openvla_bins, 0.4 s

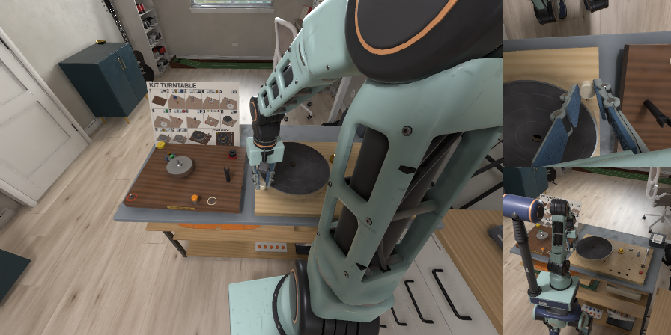R 38 52 649, 1 67 74, -98 15 -12, 25. Base. Camera 641, 0 -67 -74

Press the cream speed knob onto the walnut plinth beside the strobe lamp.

44 135 118 127 99 96 27 128 128 128
